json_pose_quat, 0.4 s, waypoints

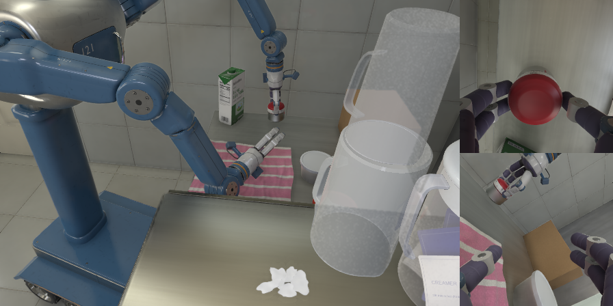R 605 164 108, 26 97 4, 44 -15 88, 82, tips 0 -50 145, 12 49 147, -12 49 146. L 547 431 78, 12 2 -99, 33 -95 2, 53, tips 0 35 145, 12 -35 146, -12 -35 146. Camera 809 -658 717, -30 73 -61, 92 38 1
{"right": {"position": [0.605, 0.164, 0.108], "rotation": [0.081, -0.252, -0.645, -0.717], "gripper": 0.082, "thumb": [0.000, -0.050, 0.145], "index": [0.012, 0.049, 0.147], "middle": [-0.012, 0.049, 0.146]}, "left": {"position": [0.547, 0.431, 0.078], "rotation": [0.001, 0.984, 0.165, 0.059], "gripper": 0.053, "thumb": [0.000, 0.035, 0.145], "index": [0.012, -0.035, 0.146], "middle": [-0.012, -0.035, 0.146]}}

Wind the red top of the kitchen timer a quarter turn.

{"right": {"index": [0.012, 0.050, 0.146]}, "left": {"position": [0.538, 0.452, 0.057], "rotation": [-0.004, 0.974, 0.227, 0.009], "gripper": 0.038, "thumb": [0.000, 0.000, 0.132], "index": [0.012, -0.006, 0.138], "middle": [-0.012, -0.007, 0.139]}}
